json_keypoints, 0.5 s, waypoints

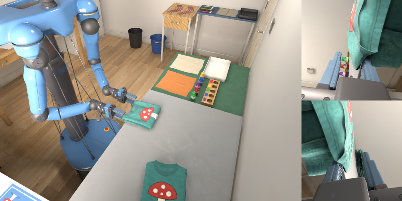R 431 -54 25, 100 0 -3, 3 0 100, 40. L 433 106 26, 100 0 -4, -4 0 -100, 39. Base. Camera 934 -771 958, -29 67 -68, 92 40 1
{"right": {"points": [311.3, -54.8, 29.3, 430.2, -54.4, -4.5, 432.2, -54.6, 55.2]}, "left": {"points": [312.8, 105.9, 29.9, 431.6, 106.4, -3.8, 433.7, 106.3, 55.1]}, "base": [0.0, 0.0, 0.000]}

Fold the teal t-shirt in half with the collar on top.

{"right": {"points": [319.7, -54.9, 45.5, 437.1, -54.7, 9.8, 441.4, -54.6, 60.8]}, "left": {"points": [321.0, 106.2, 45.0, 438.4, 106.6, 9.3, 442.7, 106.8, 60.5]}, "base": [-0.2, 0.0, 0.000]}
